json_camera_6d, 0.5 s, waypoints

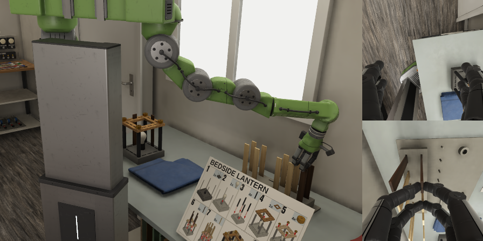R 472 178 1401, -20 83 52, -77 20 -61, 0, tips 18 -8 146, 18 7 146, -18 5 145, -18 -4 145. L -552 -158 1795, -3 94 34, 85 -15 50, 126, tips 18 74 147, 18 -74 147, -18 -74 147, -18 74 147. Base. Camera 826, 4 -94 -34
{"right": {"position": [0.472, 0.178, 1.401], "rotation": [0.614, 0.517, -0.597, -0.765, 0.203, -0.611], "gripper": 0.000, "thumb": [0.018, -0.008, 0.146], "index": [0.018, 0.007, 0.146], "middle": [-0.018, 0.005, 0.145], "ring": [-0.018, -0.004, 0.145]}, "left": {"position": [-0.552, -0.158, 1.795], "rotation": [-0.525, -0.304, 0.795, 0.851, -0.150, 0.504], "gripper": 0.126, "thumb": [0.018, 0.074, 0.147], "index": [0.018, -0.074, 0.147], "middle": [-0.018, -0.074, 0.147], "ring": [-0.018, 0.074, 0.147]}, "base": [0.000, 0.000, 0.000]}

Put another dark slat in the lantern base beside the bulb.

{"right": {"position": [0.474, 0.103, 1.373], "rotation": [0.614, 0.515, -0.598, -0.765, 0.200, -0.612], "gripper": 0.000, "thumb": [0.018, 0.017, 0.131], "index": [0.018, -0.030, 0.120], "middle": [-0.018, -0.027, 0.123], "ring": [-0.018, 0.029, 0.122]}, "left": {"position": [-0.552, -0.158, 1.795], "rotation": [-0.525, -0.303, 0.796, 0.851, -0.152, 0.503], "gripper": 0.126, "thumb": [0.018, 0.074, 0.147], "index": [0.018, -0.074, 0.147], "middle": [-0.018, -0.074, 0.147], "ring": [-0.018, 0.074, 0.147]}, "base": [0.000, 0.000, 0.000]}
